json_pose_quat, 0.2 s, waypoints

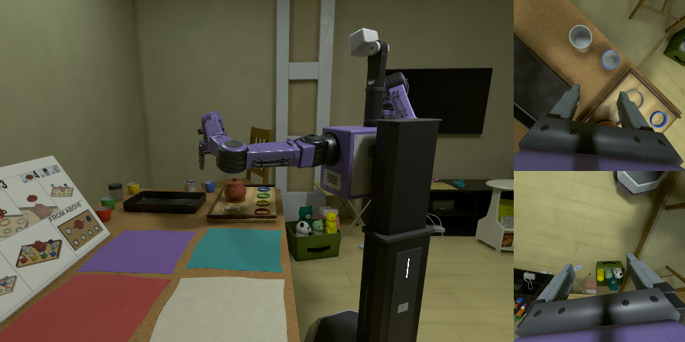R 474 -491 259, 0 0 -100, 0 100 0, 94. L 448 534 149, 32 2 -95, 15 -99 3, 68. Base. Camera -814 782 410, 91 -34 -22, -35 -94 -1
{"right": {"position": [0.474, -0.491, 0.259], "rotation": [0.000, 0.000, 1.000, 0.000], "gripper": 0.094}, "left": {"position": [0.448, 0.534, 0.149], "rotation": [0.002, 0.984, 0.077, 0.162], "gripper": 0.068}, "base": [0.000, 0.000, 0.000]}

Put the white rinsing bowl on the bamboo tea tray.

{"right": {"position": [0.474, -0.492, 0.258]}, "left": {"position": [0.536, 0.594, 0.114], "rotation": [-0.022, 0.960, 0.266, 0.086], "gripper": 0.081}}
